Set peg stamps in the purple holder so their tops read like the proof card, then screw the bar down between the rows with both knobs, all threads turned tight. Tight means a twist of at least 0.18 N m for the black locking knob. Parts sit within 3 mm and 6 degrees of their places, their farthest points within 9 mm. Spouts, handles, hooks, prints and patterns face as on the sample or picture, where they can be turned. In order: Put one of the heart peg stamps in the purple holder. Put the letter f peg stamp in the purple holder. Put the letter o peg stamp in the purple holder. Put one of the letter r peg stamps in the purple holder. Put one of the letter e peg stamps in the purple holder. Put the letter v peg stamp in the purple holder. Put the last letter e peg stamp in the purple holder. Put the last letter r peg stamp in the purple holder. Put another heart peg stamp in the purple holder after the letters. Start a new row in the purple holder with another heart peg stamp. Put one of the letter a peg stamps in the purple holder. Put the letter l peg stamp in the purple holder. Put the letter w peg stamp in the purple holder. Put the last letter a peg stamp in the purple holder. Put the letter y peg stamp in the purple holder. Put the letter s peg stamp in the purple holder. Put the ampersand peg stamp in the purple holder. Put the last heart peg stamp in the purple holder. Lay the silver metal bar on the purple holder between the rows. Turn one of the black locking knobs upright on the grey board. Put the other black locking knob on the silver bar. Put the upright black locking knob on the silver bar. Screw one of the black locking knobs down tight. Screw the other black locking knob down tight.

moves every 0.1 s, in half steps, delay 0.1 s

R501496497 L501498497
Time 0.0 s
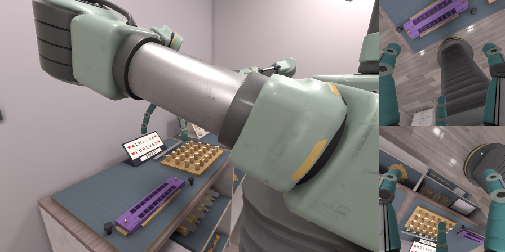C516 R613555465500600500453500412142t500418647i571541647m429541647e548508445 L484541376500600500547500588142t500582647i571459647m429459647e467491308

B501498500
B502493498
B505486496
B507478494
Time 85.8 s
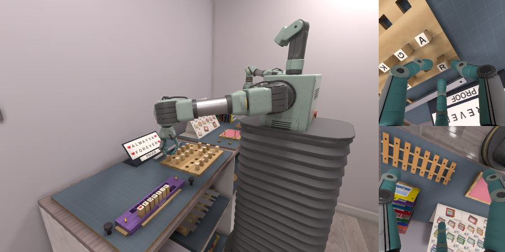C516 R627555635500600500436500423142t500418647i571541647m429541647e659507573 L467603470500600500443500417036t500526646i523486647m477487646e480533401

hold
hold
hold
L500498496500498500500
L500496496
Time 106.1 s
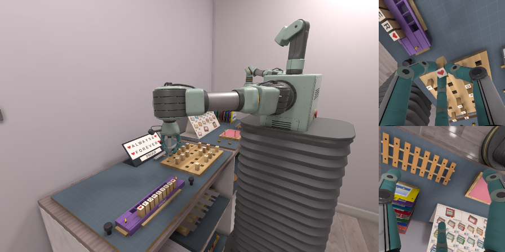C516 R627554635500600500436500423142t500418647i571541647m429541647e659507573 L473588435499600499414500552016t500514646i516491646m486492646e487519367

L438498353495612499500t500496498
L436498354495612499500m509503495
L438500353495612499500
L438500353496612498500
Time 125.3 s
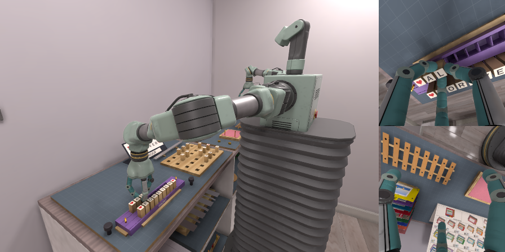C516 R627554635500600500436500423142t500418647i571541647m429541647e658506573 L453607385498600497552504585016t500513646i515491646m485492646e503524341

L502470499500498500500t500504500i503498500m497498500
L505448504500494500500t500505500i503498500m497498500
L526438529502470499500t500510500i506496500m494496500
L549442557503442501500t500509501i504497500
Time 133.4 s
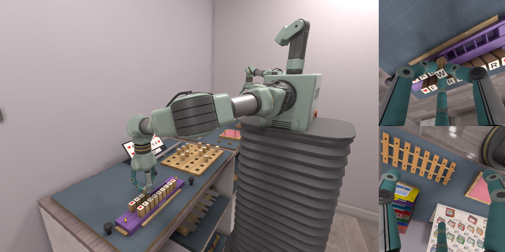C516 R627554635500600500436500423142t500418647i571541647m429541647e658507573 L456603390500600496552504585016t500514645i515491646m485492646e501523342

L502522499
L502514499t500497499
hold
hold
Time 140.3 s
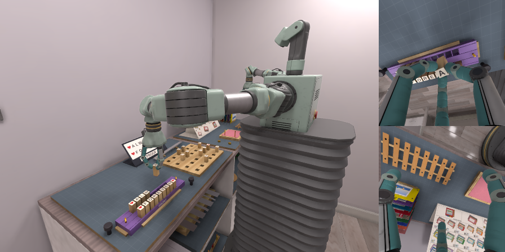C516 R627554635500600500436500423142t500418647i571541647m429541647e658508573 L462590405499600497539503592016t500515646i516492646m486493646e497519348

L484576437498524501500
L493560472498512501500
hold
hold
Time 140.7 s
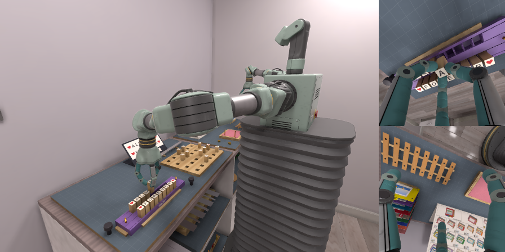C516 R627554635500600500436500423142t500418647i571541647m429541647e658507573 L459600395498600497552504585016t500515646i516492646m486493646e501522342

hold
hold
hold
L502498496
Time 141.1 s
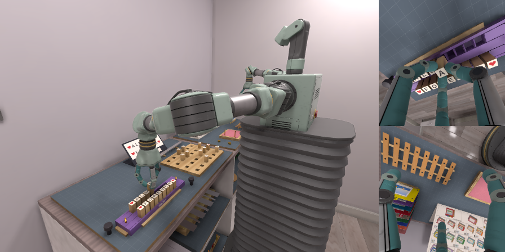C516 R627554635500600500436500423142t500418647i571541647m429541647e659507573 L459601394498600497552504585016t500515646i516492646m486493646e501522343

L502500496
L502506496501500502500
L502512496
L502520496t500497499i490505496m509504496
L502526499
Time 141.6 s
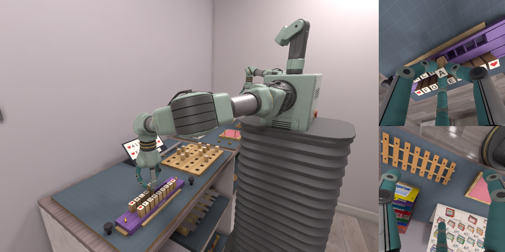C516 R627554635500600500436500423142t500418647i571541647m429541647e658507573 L459603394498600497552504585016t500515646i516492646m486493646e501522342

L502526499
L502524499
hold
hold
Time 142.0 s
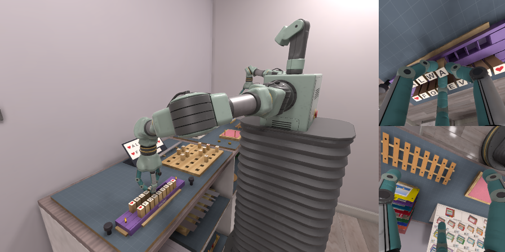C516 R627554635500600500436500423142t500418647i571541647m429541647e658507573 L459607394498600497552504585016t500516646i515493647m486494646e501523343

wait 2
Li493503497m507503497
L502496499t500499499i498501499m502501499
L502494499t500501500i501500500m499500500
L502488499t500502500i502499500m498499500
L502468499t500503500i503498500m497498500
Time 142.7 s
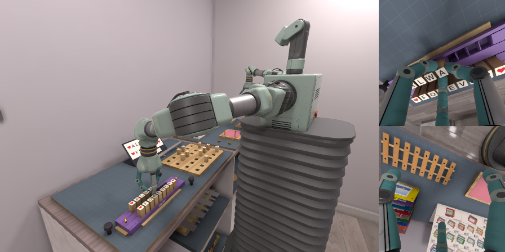C516 R627554635500600500436500423142t500418647i571541647m429541647e658507573 L459607394497600497552504585018t500516646i516492647m485494646e501523343

L506448506500494500500t500505500i503498500m497498500
L522438534500470500500t500508500i506496500m493495500
L540444565501440502500i504496500m494495500
L557460594503414501500m496496500
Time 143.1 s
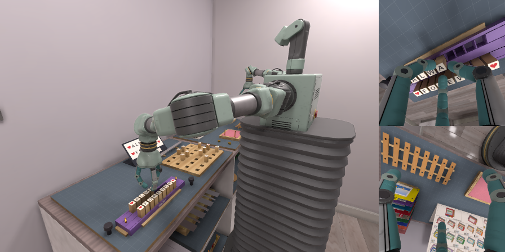C516 R627554635500600500436500423142t500418647i571541647m429541647e658507573 L460602395498600497549504587027t500522646i520490647m481491646e501522342

L567478611504400502500t500502500
L573490617504394502500
L575496621504390502500m500499500
L576498618504388502500e446494589
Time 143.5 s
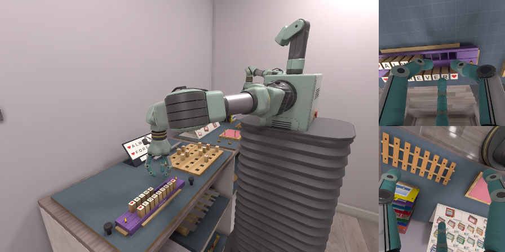C516 R627554635500600500436500423142t500418647i571541647m429541647e658507573 L468597410498600497506503600035t500526646i522487647m477488646e496521349

L574498619505388501500e447494596
L575498621505388501500
L575498621504388500500
L577498620504388500500
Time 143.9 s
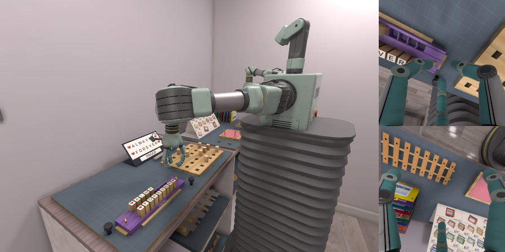C516 R627554635500600500436500424142t500418647i571541647m429541647e659507573 L479597428498600498451501587036t500526646i523487647m478487646e489520362

L574498619503388501500
L574498619503388501500
L574498619503388501500
L575498621504388500500
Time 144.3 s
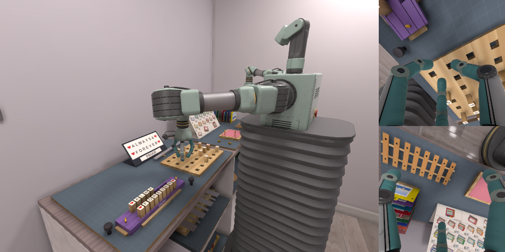C516 R627555635500600500436500423142t500418647i571541647m429541647e659507573 L490597446498600498412500547036t500526646i523487647m478487646e482522379

L575498621504388500500e488536639
L574498619504388500500e496534641
L574498619503388501500e505536643
L574498619503388501500
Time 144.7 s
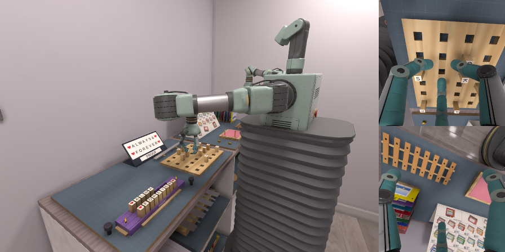C516 R627555635500600500436500423142t500418647i571541647m429541647e659507573 L501597465499600499400499491036t500526646i523487647m478487646e480528399

L574498619503388501500
L575502616502390499500
L572506611502394499500
L557524590502416499500
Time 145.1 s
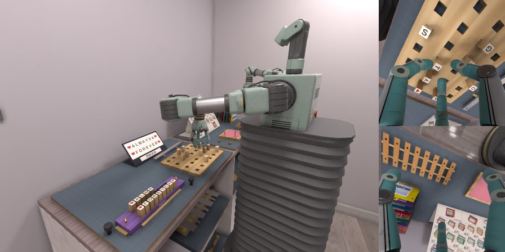C516 R627555635500600500436500423142t500418647i571541647m429541647e659507573 L512597483499600499421499438036t500526646i523487647m478487646e482534420

L541540562503440501500
L521538532503466501500
L510526513
hold
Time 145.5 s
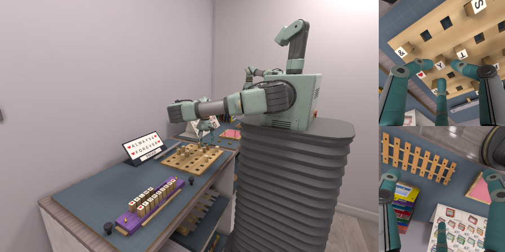C516 R627555636500600500436500423142t500418647i571541647m429541647e659507573 L520602495500600499450499414036t500526646i523487647m478487646e487541433

hold
hold
hold
L501510497t500496500i495503500m504502500
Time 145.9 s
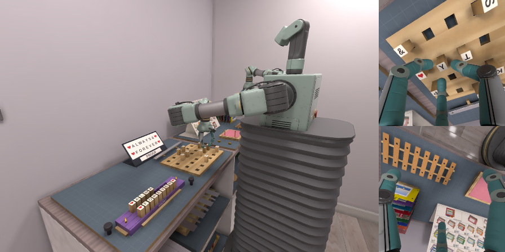C516 R627554635500600500436500424142t500418647i571541647m429541647e659507573 L520603496500600500452500412036t500526646i523487647m478487646e488543433

L501524497502502499500
L500530496t500496500i495503500m504502500
L500526496t500496500i495503499m504503500
L498516497500500500500t500496500i495503500m504503500
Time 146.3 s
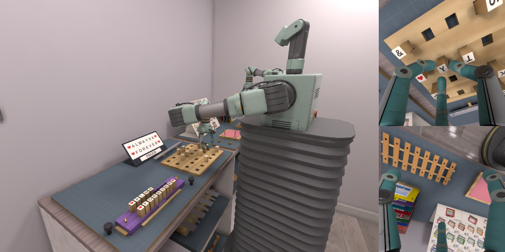C516 R627555635500600500436500423142t500418647i571541647m429541647e659507573 L520606496500600500452500413028t500522646i518490647m481489647e488544433

Lt500496500i495503500m504503500
Lt500496500i496502500m504502500
L501494497t500496501i500500499m500499500
L501474497t500496500i500499499
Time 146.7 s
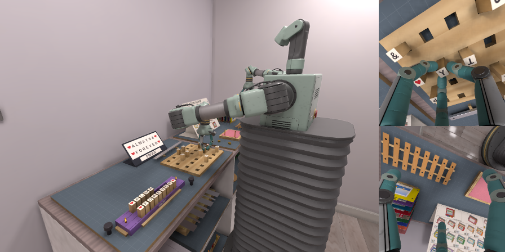C516 R627555635500600500436500423142t500418647i571541647m429541647e659507573 L520608496500600500452500413019t500518646i515492647m484491647e488546433

L500446496500502500500t500499499i494503498m505502498
L497410490500508500500t500497497i490505496m510506495
L491388480500518500500t500496497i488506495m512507494
L474396451500544500500i490504495m511505495
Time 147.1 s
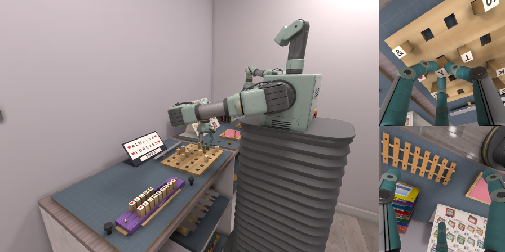C516 R627555635500600500436500423142t500418647i571541647m429541647e659507573 L520603496500600500451500413017t500516646i514493647m484491647e488542433

L456420421500570500500m510504496
L440452396498592501500
L433476384498604501500i490503496
L431488381497610499500
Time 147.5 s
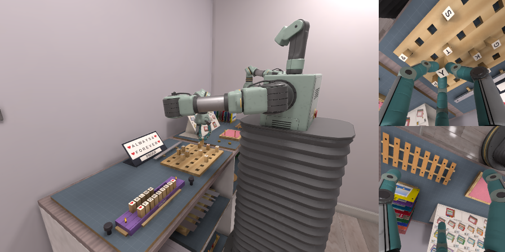C516 R627555636500600500436500423142t500418647i571541647m429541647e659507573 L515589487500600500428500430016t500516646i514494646m484492647e483531424

L432496380497612499500
L433496381497612499500
L433498381497612499500
L432498380497612499500
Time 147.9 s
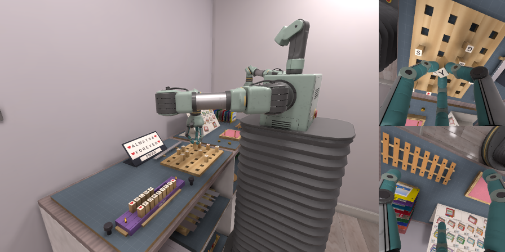C516 R627554635500600500436500423142t500418647i571541647m429541647e659507573 L504588470500600499402499480016t500516646i514493647m484492647e480524404

L432498380497612499500
L432498380497612499500
L432498380497612499500
L432498380497612499500
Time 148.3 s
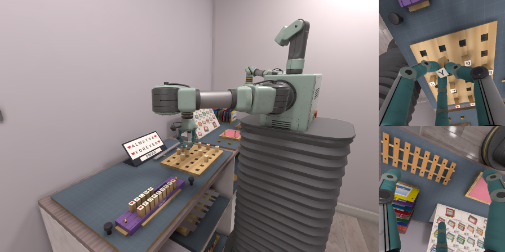C516 R627554635500600500436500423142t500418647i571541647m429541647e659507573 L494588452499600499407500536016t500516646i514493647m484492647e481519384

L431498381497612499500
L431498381497612499500i489502495m511503495
L432498382497612499500
L433498381496612498500
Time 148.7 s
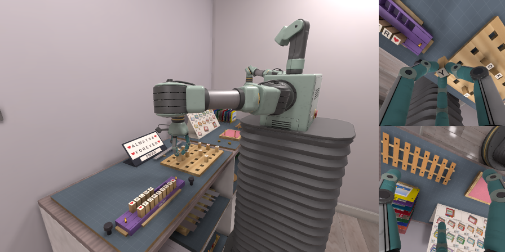C516 R627554635500600500436500423142t500418647i571541647m429541647e659507573 L483588435499600498441501581016t500516646i514493647m484492647e487517366

L433498381496612498500
L432498380496612498500
L433504381496612498500
L436526387496608498500
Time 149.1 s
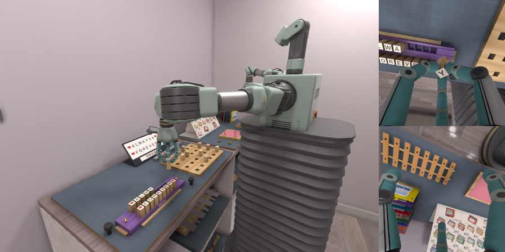C516 R627554635500600500436500423142t500418647i571541647m429541647e659507573 L473588417498600497494503600016t500516646i514493647m484492647e494518352

L442550397496598498500
L458570425497572499500
L476574454
L490556478500520500500
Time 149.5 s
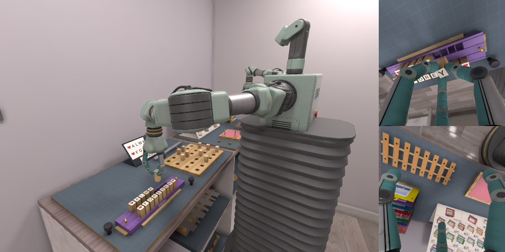C516 R627554635500600500436500423142t500418647i571541647m429541647e658507573 L463594402498600497544504590016t500515646i514493647m484492647e500521344

L498534492
hold
hold
hold
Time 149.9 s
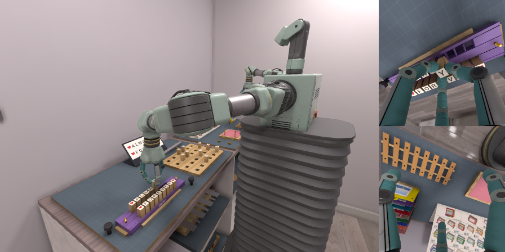C516 R626554635500600500436500423142t500418647i571541647m429541647e658507573 L462601399498600497552504585016t500515646i514493647m484492647e500522344

hold
L499498498499504505500
L499498498498508508500
L499498498
hold
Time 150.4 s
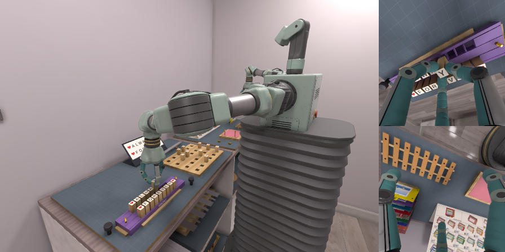C516 R627554635500600500436500423142t500418647i571541647m429541647e658507573 L462602399497600496553505585016t500515646i514493647m484492647e500522344

L501504497
L501510497500502500500
L501520497
L502526499
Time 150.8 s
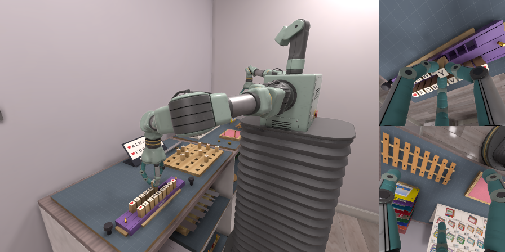C516 R627554635500600500436500423142t500418647i571541647m429541647e658507573 L461602399495600496555506583016t500515646i514493647m484492647e500523344

Re492500502 L502528499e489496513
L502522499
L501514497t500497499i489501496
hold
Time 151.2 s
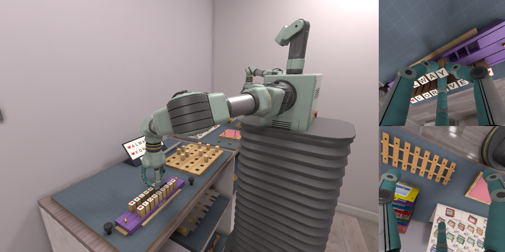C516 R627554635500600500436500423142t500418647i571541647m429541647e658507573 L461606399495600496555506583016t500515646i514493647m484492647e499523345

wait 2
L502498499
hold
Lt500498499i491501497m508502497
Lt500499500i497500499m503501499
L502496499t500501500i501500500m499500500
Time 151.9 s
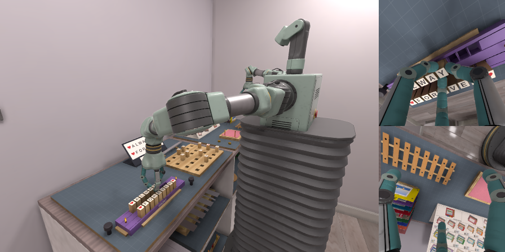C516 R627554635500600500436500423142t500418647i571541647m429541647e658507573 L461607399495600496555506583016t500515646i514492647m484492647e499522345

L502494499t500502500i502499500m498499500
L502490499t500504500i503498500m497498500
L502470499t500505500i503498500m497498500
L506450503500496500500t500508501i508495500m495496500
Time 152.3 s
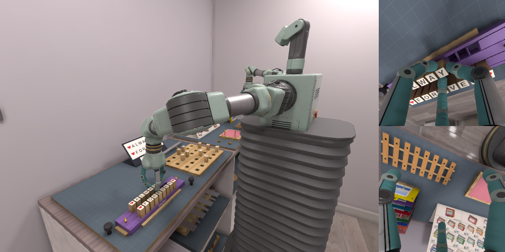C516 R627554635500600500436500423142t500418647i571541647m429541647e658507573 L461607399495600496555506583021t500518646i516492647m482491647e499522345

L529440530503476501500i506496500
L555444563503454501500i505497499
L583460595504434500500t500502500
L599476614504422500500
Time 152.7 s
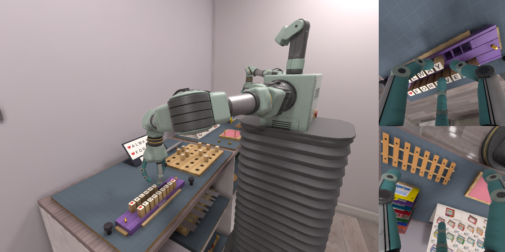C516 R627554635500600500436500423142t500418647i571541647m429541647e658507573 L464600402495600496548506588035t500525647i522488647m478487647e500521345

L608490622506414499500
L612496625506410499500e443488593
L613498626507408500500
L613498626506408499500
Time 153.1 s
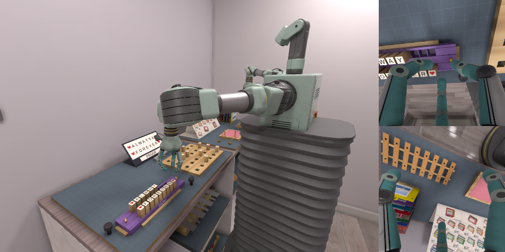C516 R627555635500600500436500423142t500418647i571541647m429541647e658507573 L479597420496600497509504600036t500526647i523487646m477487647e493520354

L615498625506408499500
L615498625505408497500
L614498628505408497500
L613498626505408497500
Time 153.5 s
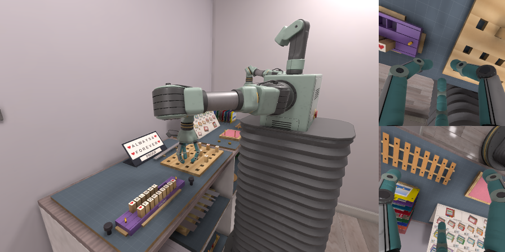C516 R627554635500600500436500423142t500418647i571541647m429541647e658507573 L496597439498600498463501593036t500526647i523487646m477487647e484520373

L612502625503408498500
L608508618503414498500
L584526592503432498500e499550630
L556540560503454498500
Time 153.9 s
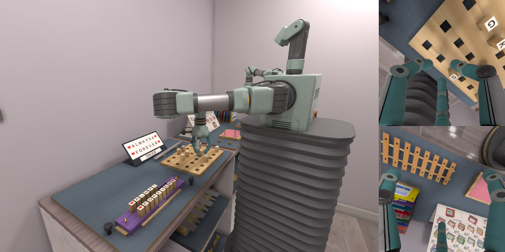C516 R627555635500600500436500423142t500418647i571541647m429541647e659507573 L512597458499600499425500566036t500526647i523487646m477487647e480526398

L529538530
hold
hold
hold
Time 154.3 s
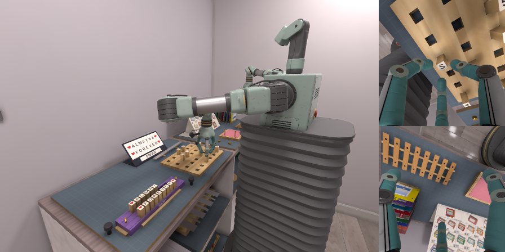C516 R627555635500600500436500423142t500418647i571541647m429541647e659507573 L520603466500600500414500550036t500526647i523487646m477487647e481532409

hold
hold
L501512497t500495500i496502500m505503500
L501524497
